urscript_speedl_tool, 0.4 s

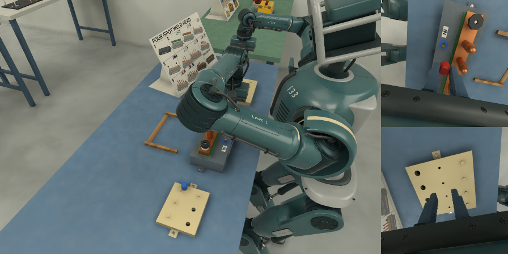R 238 594 1109, 0 100 0, 94 0 -35, 28. L 128 564 688, 0 100 -1, -94 0 34, 20. Base. Camera 736, 0 68 74, 100 1 0

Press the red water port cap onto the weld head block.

speedl(in_tool([0.000, 0.000, 0.000, 0.00, 0.00, 0.00]), a=5) # right
rq_move(190) # right
speedl(in_tool([-0.183, -0.022, 0.056, 0.00, 0.00, 0.00]), a=5) # left
rq_move(254) # left
set_base([0.000, 0.000, 0.000])
